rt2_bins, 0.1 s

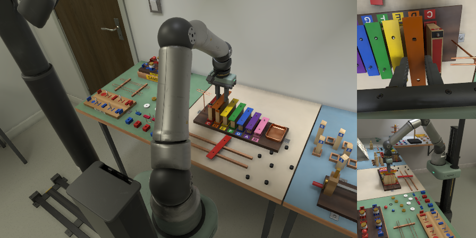R 581 118 135, 0 0 -100, 1 100 0, 27. Base. Camera -235 -284 810, 59 48 -65, 55 -83 -12

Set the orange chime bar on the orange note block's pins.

0 128 128 128 128 128 128 199 128 128 128
